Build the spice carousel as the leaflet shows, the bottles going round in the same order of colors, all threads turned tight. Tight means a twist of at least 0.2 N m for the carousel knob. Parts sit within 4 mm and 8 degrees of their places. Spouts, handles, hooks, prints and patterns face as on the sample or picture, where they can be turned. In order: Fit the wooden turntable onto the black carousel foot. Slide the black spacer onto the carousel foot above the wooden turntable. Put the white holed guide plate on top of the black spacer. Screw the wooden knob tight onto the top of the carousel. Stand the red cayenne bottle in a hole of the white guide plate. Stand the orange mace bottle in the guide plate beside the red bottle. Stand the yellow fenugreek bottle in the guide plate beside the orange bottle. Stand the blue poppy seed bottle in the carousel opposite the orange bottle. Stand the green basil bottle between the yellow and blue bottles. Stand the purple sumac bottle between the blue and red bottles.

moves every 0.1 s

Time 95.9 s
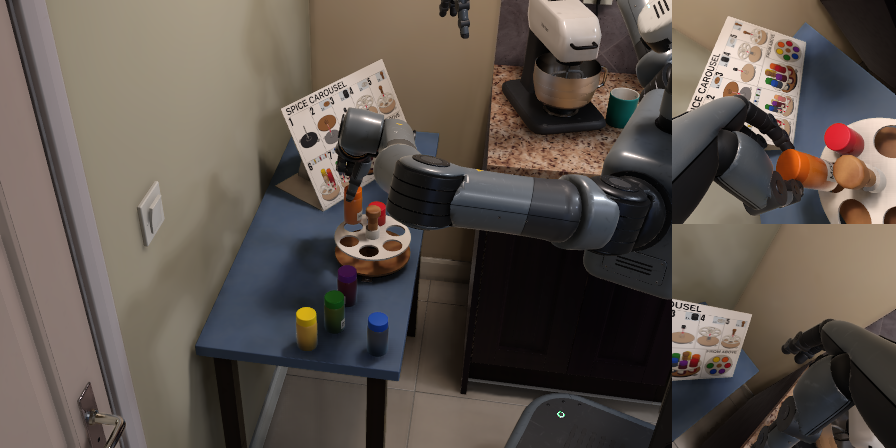C536 R556657644499600500484500599096t517487622i529606623m506607625r482607621e641634648 L502726593481598503490501400016t516477623i525432624m506455563r486457556e525654483

hold
hold
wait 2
L500498500
hold
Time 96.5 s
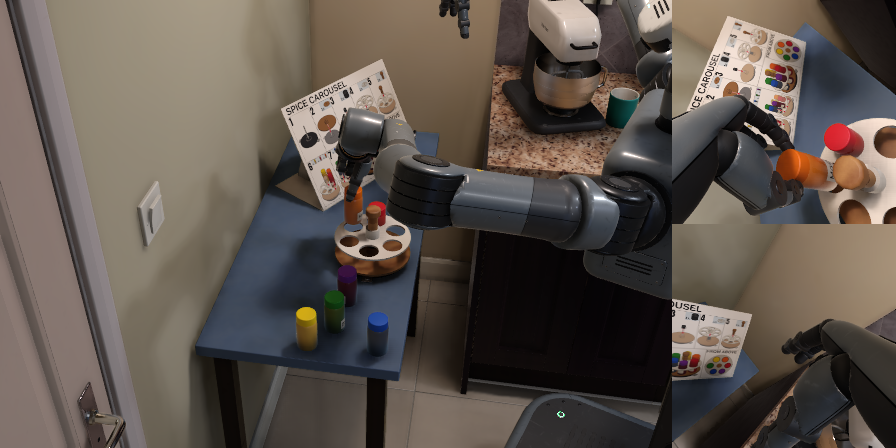C536 R556657644499600500484500599096t517487622i529606623m506607625r482607621e641634648 L502726593481598503490501400016t516477623i525432624m506455563r486457556e525654483

hold
hold
L501508500
L501517499
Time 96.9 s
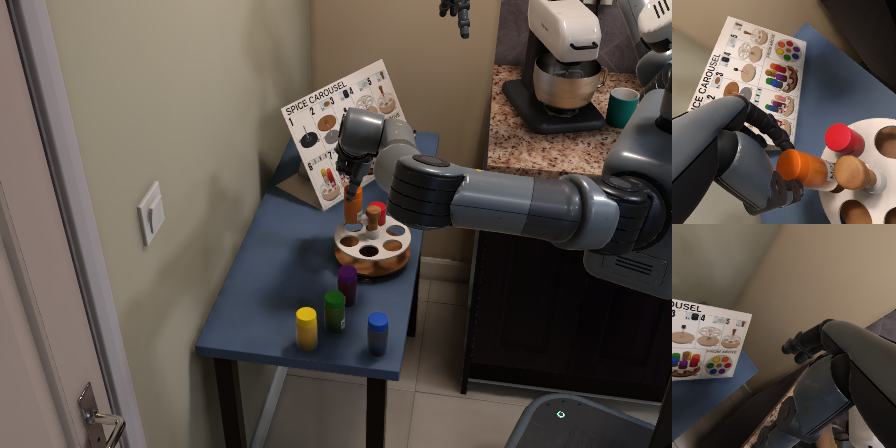C536 R556657644499600500484500599096t517487622i529606623m506607625r482607621e641634648 L502727593481598503490501400016t516477623i525432624m506455563r486457556e525654483

L500524499
L500527500
L501522500
L501516499
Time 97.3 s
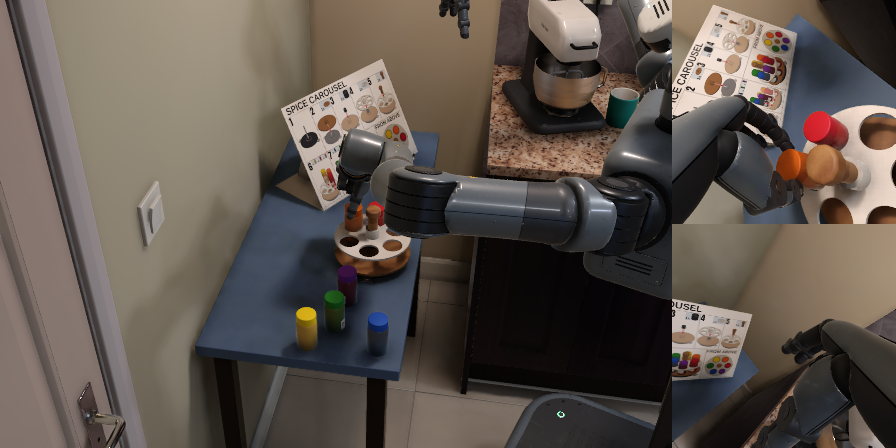C536 R556657644499600500484500599096t517487622i529606623m506607625r482607621e641635648 L502737592481598502490501400016t516477623i525432624m506455563r486457556e524659485

hold
L501502500
hold
L500500500500501500500
